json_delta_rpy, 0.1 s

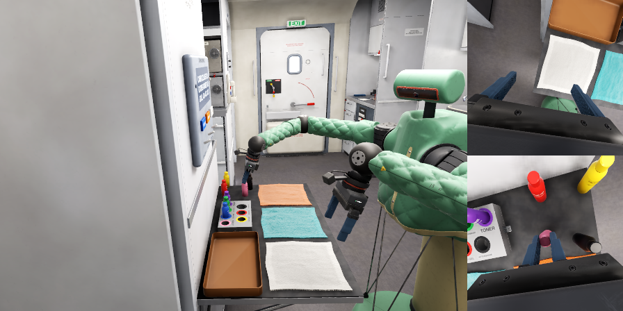R 783 -289 91, 34 0 -94, -2 -100 0, 20. L 525 399 235, 34 0 -94, 0 -100 0, 110. Base. Camera 776 1135 694, 4 -95 -31, -100 -2 -5

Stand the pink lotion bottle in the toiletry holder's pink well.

{"right": {"position": {"x": 0.0, "y": -0.6, "z": 4.9}, "grip": 0.13}}
